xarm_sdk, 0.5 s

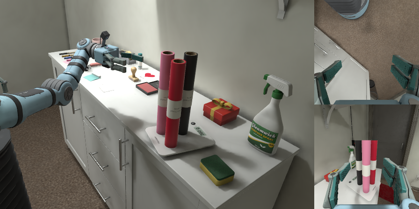R 444 -477 257, -44 -90 0, -90 44 0, 85. L 552 212 7, 0 0 -100, 0 100 0, 120. Camera -388 -675 570, 86 10 -49, 15 -99 5
right.set_servo_cartesian([444.3, -477.4, 257.4, 149.7, -89.8, -85.7])
right.set_gripper_position(603)
left.set_servo_cartesian([551.8, 212.0, 6.6, 179.9, 0.0, 179.9])
left.set_gripper_position(850)

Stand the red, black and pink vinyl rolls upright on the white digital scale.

finish()
